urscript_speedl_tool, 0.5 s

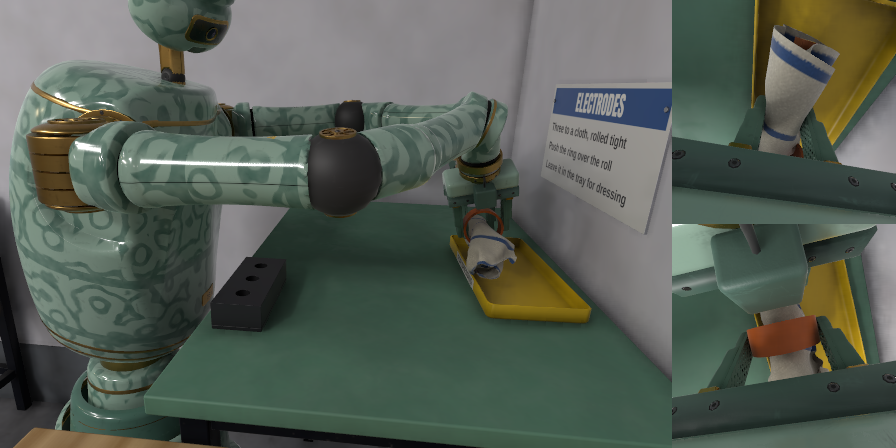R 267 231 750, 27 88 38, 96 -24 -12, 67. L 279 258 801, 13 97 -21, 98 -16 -12, 35. Base. Camera 1184, 1 30 95, 100 -3 0

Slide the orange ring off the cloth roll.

speedl(in_tool([0.012, -0.176, -0.033, 0.07, 0.00, -0.01]), a=5) # right
rq_move(136) # right
speedl(in_tool([-0.007, -0.175, -0.020, 0.08, 0.01, -0.04]), a=5) # left
rq_move(196) # left
set_base([0.000, 0.000, 0.000])
